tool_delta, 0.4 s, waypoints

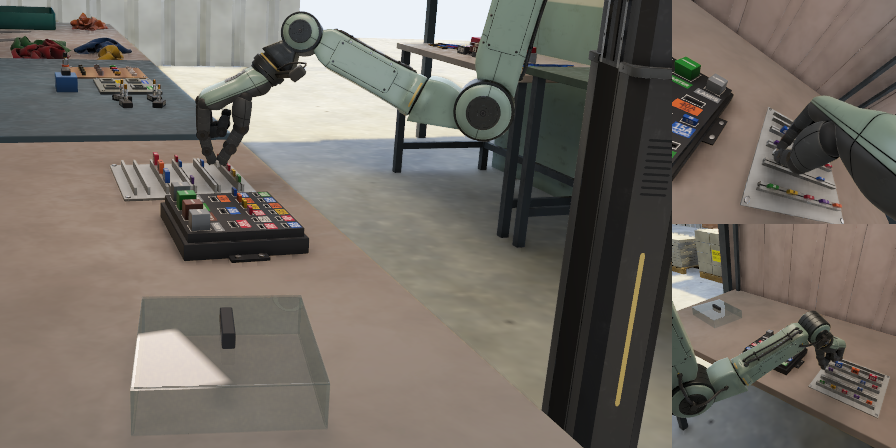R -191 347 1506, -10 100 -1, -98 -10 -14, 0, tips 20 48 148, 22 66 150, 8 53 79, -13 50 71. Base. Camera 1269, 2 29 96, 100 -6 0

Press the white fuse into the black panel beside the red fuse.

R589484484495501499500t502514495i503486494m500501497r500501497 B500500500
